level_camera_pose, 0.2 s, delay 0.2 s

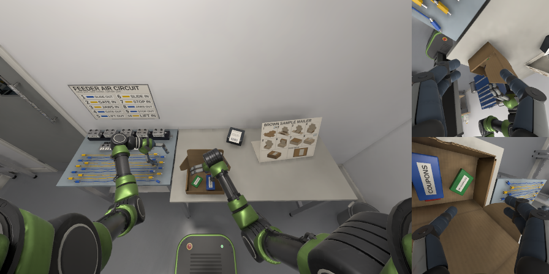R -38 823 381, -56 82 8, -81 -53 -26, 85, tips 0 -52 145, 12 51 146, -12 51 147. L -264 764 445, 51 85 -13, 70 -32 64, 72, tips 0 45 146, 12 -44 147, -12 -44 147. Base. Head 0 52. Camera 1782, 0 79 61, 100 0 0
R490706345444582508419447474085t500500500i500500500m500500500 L434691361551585487570468564072t500500500i500500500m500500500 B500500500 E500500

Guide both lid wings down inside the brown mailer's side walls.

R488706346444583507419448475086 L432692363551585486570468564072
